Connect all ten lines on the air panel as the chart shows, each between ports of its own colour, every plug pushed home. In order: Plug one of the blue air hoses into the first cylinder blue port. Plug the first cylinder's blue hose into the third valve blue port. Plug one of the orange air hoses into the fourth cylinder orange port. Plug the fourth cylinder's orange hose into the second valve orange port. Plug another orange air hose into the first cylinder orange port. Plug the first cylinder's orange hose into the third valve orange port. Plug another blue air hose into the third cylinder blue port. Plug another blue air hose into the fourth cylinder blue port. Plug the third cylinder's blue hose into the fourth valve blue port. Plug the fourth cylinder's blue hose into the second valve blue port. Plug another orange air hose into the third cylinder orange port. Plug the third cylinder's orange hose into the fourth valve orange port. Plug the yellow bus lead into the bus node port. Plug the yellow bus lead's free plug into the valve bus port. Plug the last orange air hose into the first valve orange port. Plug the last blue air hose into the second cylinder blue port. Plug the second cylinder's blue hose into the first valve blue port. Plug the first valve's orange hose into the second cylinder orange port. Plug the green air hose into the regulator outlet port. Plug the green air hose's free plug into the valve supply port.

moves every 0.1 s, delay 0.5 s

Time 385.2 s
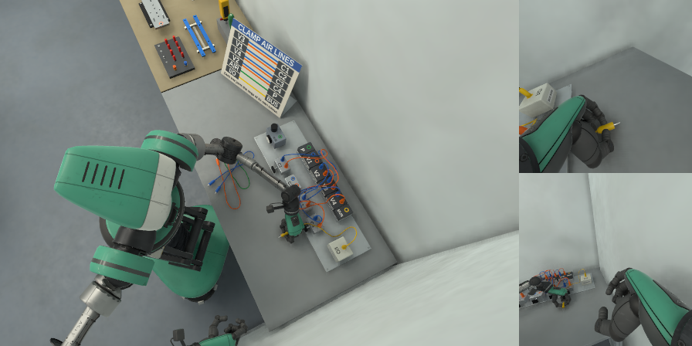C568 R483777243525571566597481484013t517527607i517567608m506543574r490541566l478539560e364761211 L531858323474596486453500588000t517465606i518443608m507455563r490457556l478458551e471824405

L532456510514496476500
L533456510515496475500
L534458510516495475500
L535460510516495475500
L539466511516496476500
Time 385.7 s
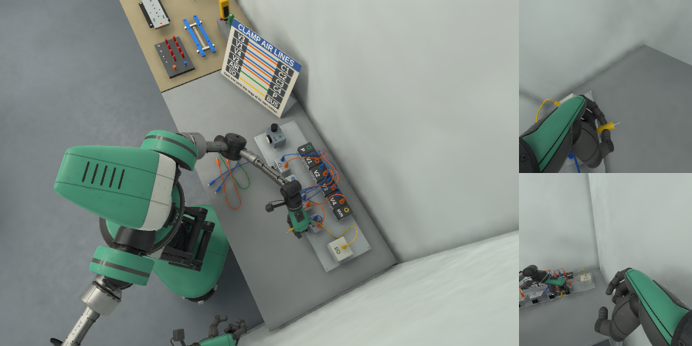C568 R483777243525571566597481484013t517527607i517567608m506543574r490541566l478539560e364761211 L540840327496600497449500586000t517465606i518443608m507455563r490457556l478458551e476818407

L542474512517496476500
L546486514518495476500
L549497514518495476500
L548509514517496477500
L544519514515497479500
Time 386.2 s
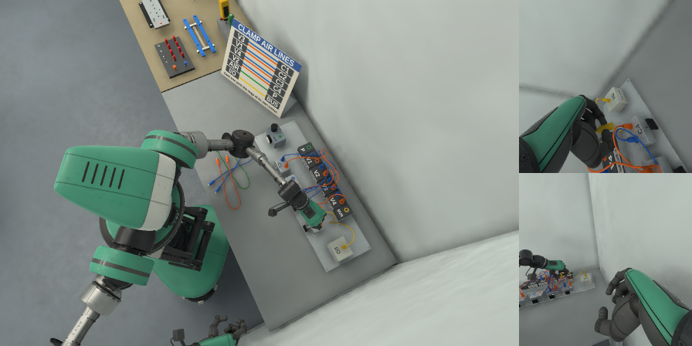C568 R483777243525571566597481484013t517527607i517567608m506543574r490541566l478539560e364761211 L560818333537589526442500582000t517465606i518444608m507455563r490457556l478458551e485807405

L535528512512498484500
L526531511509499489500
L518529509505499494500
L511524508502500497500
L506517505
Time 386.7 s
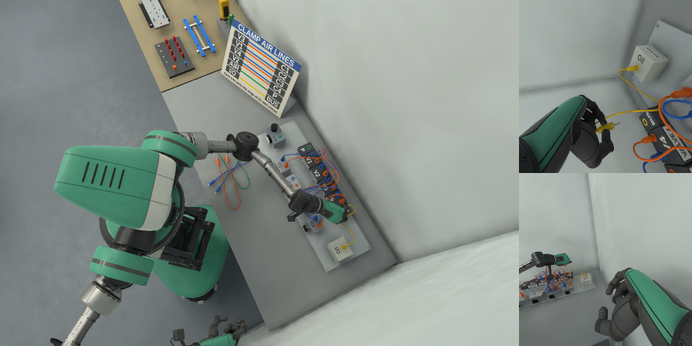C568 R483777243525571566597481484013t517527607i517567608m506543574r490541566l478539560e364761211 L585813342564555554435500576000t517465606i518444608m507455563r490457556l478458551e489802400

L503511503
L502505502
hold
hold
L499500500
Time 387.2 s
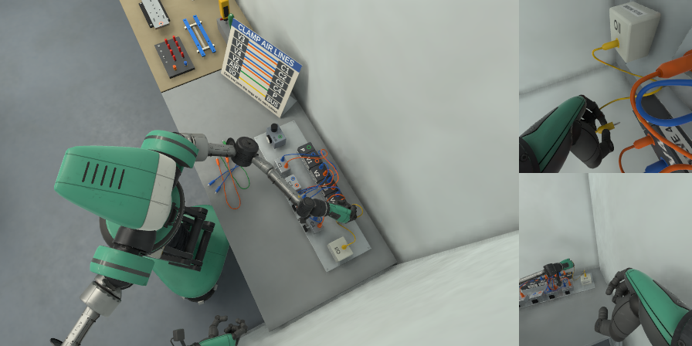C568 R483777243525571566597481484013t517527607i517567608m506543574r490541566l478539560e364761211 L597826347569539561434500575000t517465606i518444608m507455563r490457556l478458551e488806396

hold
L500502500
L500504501e500499501
L499506501499500500500e500499502
L499505501
L499506501
L499506501499500499500
